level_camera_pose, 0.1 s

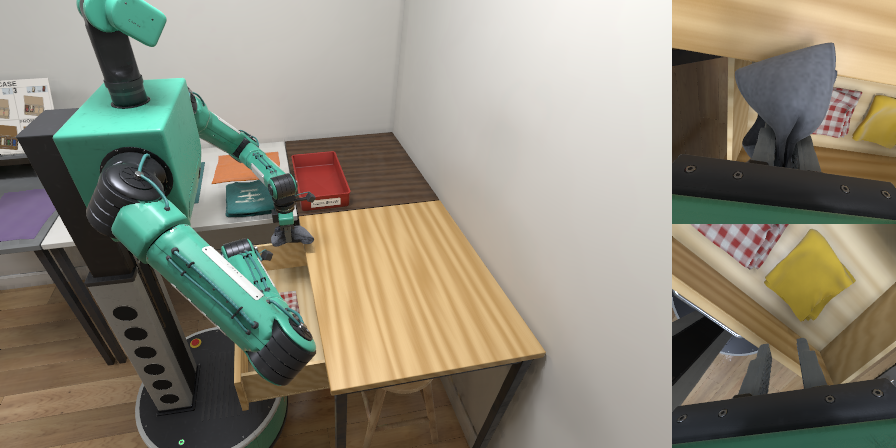R -258 891 747, 0 100 -1, 87 0 -49, 29. L -172 873 1048, 1 100 1, 17 1 -99, 16. Base. Camera 1739, 0 62 79, 100 1 0
R436723437500600499587500451029 L457718512501600501517501401016 B500500500

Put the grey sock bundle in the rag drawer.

L448728510501600501518501402008
